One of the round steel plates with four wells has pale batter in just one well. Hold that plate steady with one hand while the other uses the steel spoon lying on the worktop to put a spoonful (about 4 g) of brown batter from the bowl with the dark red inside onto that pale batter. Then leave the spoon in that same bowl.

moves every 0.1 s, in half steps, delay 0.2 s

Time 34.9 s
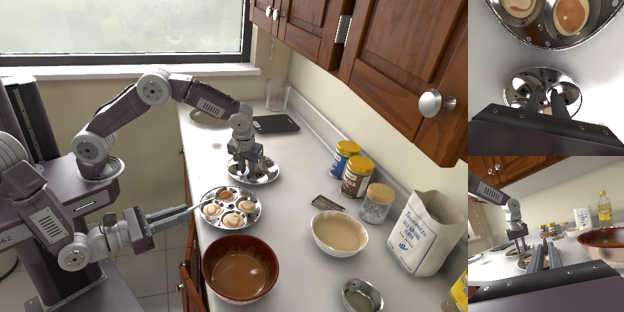C533 R474636395589494546546501411014e385584370 L520658466516595527413500549024e448573449

R443514605500488500500
R455518601502480499500
R466522595502472499500
R486522585499472498500
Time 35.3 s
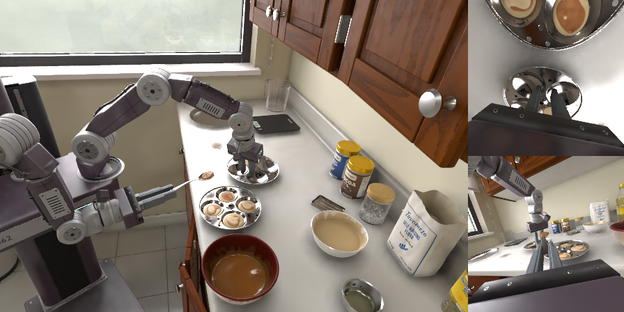C533 R462639418586495551552501414014e385581383 L520658466516595527413501549024e448573449

R506520575499476498500
R533514568498486501500
R560508567
R586504576498500504500
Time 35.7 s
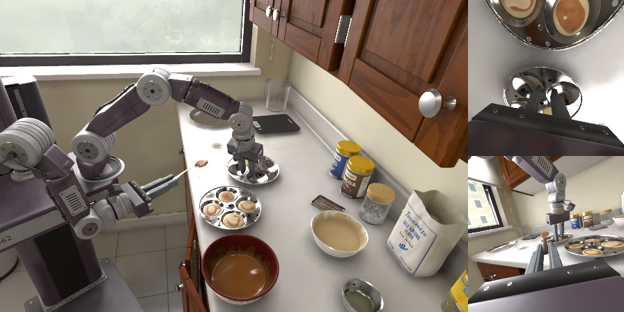C533 R460643434576494565565501424014e389586389 L520658466516595527413501549024e448573449

R603500585496502505500
R610498590496504505500
R608496589495504506500
R596494578495504506500
